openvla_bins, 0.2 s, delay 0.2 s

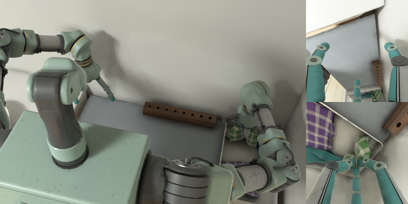R 347 100 1360, 10 53 84, 23 -84 50, 1, tips 0 -10 143, 6 4 142, -8 2 142. L -221 -39 1406, 13 66 74, 2 -74 67, 142, tips 0 81 147, 70 -40 146, -70 -40 147. Camera 1205, 0 -65 -76

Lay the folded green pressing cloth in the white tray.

126 138 129 124 127 131 25 128 128 128 128 128 128 128 128 128 128 128 128 128 128 128 255 128 128 128 128 128 128 128 128 128
